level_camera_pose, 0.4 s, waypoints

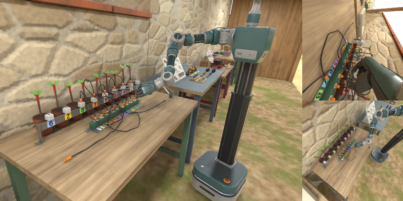R -54 419 1115, -60 63 49, -65 -3 -76, 12, tips 15 29 124, 15 67 126, 6 44 74, -10 40 66, -22 39 59. Base. Camera 558, 2 37 93, 100 -6 0
R486605529440563549435497424012t500500500i500500500m500500500r500500500l500500500 B500500500

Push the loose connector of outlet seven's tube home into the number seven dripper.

R486605528440563549435497424012i501500500 B486495500
